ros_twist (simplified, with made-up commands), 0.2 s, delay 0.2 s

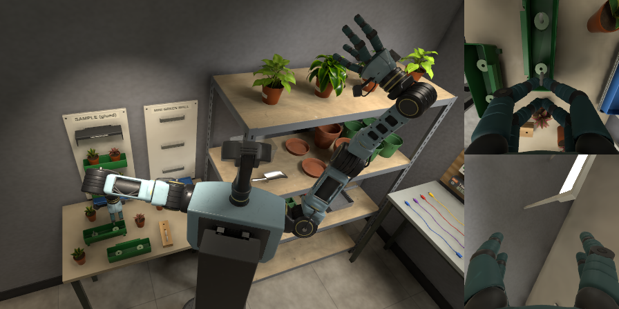R 167 -192 1157, 53 78 33, -65 13 75, 112, tips 19 -66 131, 19 66 131, -19 66 131, -19 -66 131. L 222 582 113, -1 1 -100, 84 55 -1, 1, tips 19 8 131, 19 -9 131, -19 -5 130, -19 6 130. Base. Camera -650 2 1421, 75 5 -66, 16 -98 11

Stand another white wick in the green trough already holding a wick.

right_twist: {linear: {x: -0.002, y: 0.000, z: 0.000}, angular: {x: 0.00, y: 0.00, z: 0.00}}
right_gripper: {position: 0.112}
right_thumb: {thumb_x: 0.000, thumb_y: 0.000, thumb_z: 0.000}
right_index: {index_x: 0.000, index_y: 0.000, index_z: 0.000}
right_middle: {middle_x: 0.000, middle_y: 0.000, middle_z: 0.000}
right_ring: {ring_x: 0.000, ring_y: 0.000, ring_z: 0.000}
left_twist: {linear: {x: 0.000, y: -0.002, z: -0.076}, angular: {x: 0.09, y: 0.06, z: 0.00}}
left_gripper: {position: 0.000}
left_thumb: {thumb_x: 0.000, thumb_y: 0.000, thumb_z: 0.000}
left_index: {index_x: 0.000, index_y: 0.000, index_z: 0.000}
left_middle: {middle_x: 0.000, middle_y: 0.000, middle_z: 0.000}
left_ring: {ring_x: 0.000, ring_y: 0.000, ring_z: 0.000}
cmd_vel: {linear: {x: 0.000, y: 0.000}, angular: {z: 0.00}}
